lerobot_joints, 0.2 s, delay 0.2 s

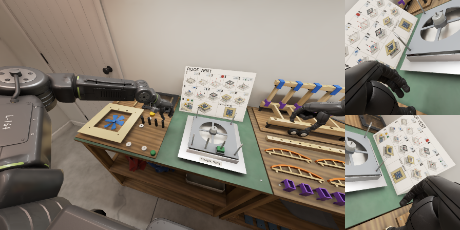R joints 105 73 -95 91 106 -64 -18, 540 -362 226, -1 1 -100, 81 58 0, 24, tips 13 14 105, 13 65 106, 5 37 62, -8 33 56, -18 32 50. L joints 113 50 -124 106 91 -35 15, 544 163 131, -1 -1 -100, -77 64 0, 22, tips 13 -22 104, 20 -56 105, 6 -57 105, -8 -34 55, -18 -33 50. Torso joints 726. Base. Camera 134 21 542, 71 19 -68, 26 -97 0
{"right_j1.pos": 105.3, "right_j2.pos": 72.6, "right_j3.pos": -95.2, "right_j4.pos": 91.2, "right_j5.pos": 106.2, "right_j6.pos": -64.1, "right_j7.pos": -18.4, "right_grip.pos": 30, "right_thumb_x.pos": 12.6, "right_thumb_y.pos": 13.7, "right_thumb_z.pos": 104.7, "right_index_x.pos": 12.8, "right_index_y.pos": 64.6, "right_index_z.pos": 105.5, "right_middle_x.pos": 5.1, "right_middle_y.pos": 36.5, "right_middle_z.pos": 62.4, "right_ring_x.pos": -8.4, "right_ring_y.pos": 33.4, "right_ring_z.pos": 55.7, "right_little_x.pos": -18.1, "right_little_y.pos": 32.5, "right_little_z.pos": 50.4, "left_j1.pos": 113.0, "left_j2.pos": 50.3, "left_j3.pos": -123.6, "left_j4.pos": 105.7, "left_j5.pos": 91.5, "left_j6.pos": -34.9, "left_j7.pos": 15.4, "left_grip.pos": 27, "left_thumb_x.pos": 12.6, "left_thumb_y.pos": -22.4, "left_thumb_z.pos": 104.4, "left_index_x.pos": 20.1, "left_index_y.pos": -56.4, "left_index_z.pos": 105.2, "left_middle_x.pos": 5.5, "left_middle_y.pos": -56.6, "left_middle_z.pos": 105.5, "left_ring_x.pos": -8.2, "left_ring_y.pos": -33.7, "left_ring_z.pos": 55.2, "left_little_x.pos": -18.1, "left_little_y.pos": -33.2, "left_little_z.pos": 50.1, "t1.pos": 726.4, "forward.pos": 0.0, "left.pos": 0.0, "turn_left.pos": 0.0}

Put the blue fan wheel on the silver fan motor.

{"right_j1.pos": 105.2, "right_j2.pos": 72.6, "right_j3.pos": -95.2, "right_j4.pos": 91.3, "right_j5.pos": 106.1, "right_j6.pos": -63.9, "right_j7.pos": -18.4, "right_grip.pos": 30, "right_thumb_x.pos": 12.6, "right_thumb_y.pos": 13.3, "right_thumb_z.pos": 104.7, "right_index_x.pos": 12.7, "right_index_y.pos": 64.4, "right_index_z.pos": 105.5, "right_middle_x.pos": 5.1, "right_middle_y.pos": 36.6, "right_middle_z.pos": 61.8, "right_ring_x.pos": -8.5, "right_ring_y.pos": 33.7, "right_ring_z.pos": 55.4, "right_little_x.pos": -17.7, "right_little_y.pos": 32.9, "right_little_z.pos": 50.0, "left_j1.pos": 112.5, "left_j2.pos": 69.5, "left_j3.pos": -123.3, "left_j4.pos": 105.3, "left_j5.pos": 85.7, "left_j6.pos": -40.0, "left_j7.pos": 14.6, "left_grip.pos": 27, "left_thumb_x.pos": 12.6, "left_thumb_y.pos": -21.7, "left_thumb_z.pos": 104.4, "left_index_x.pos": 20.2, "left_index_y.pos": -56.4, "left_index_z.pos": 105.2, "left_middle_x.pos": 5.6, "left_middle_y.pos": -57.1, "left_middle_z.pos": 105.7, "left_ring_x.pos": -8.2, "left_ring_y.pos": -33.6, "left_ring_z.pos": 55.3, "left_little_x.pos": -17.9, "left_little_y.pos": -33.2, "left_little_z.pos": 50.2, "t1.pos": 727.2, "forward.pos": 0.1, "left.pos": 0.3, "turn_left.pos": 0.0}
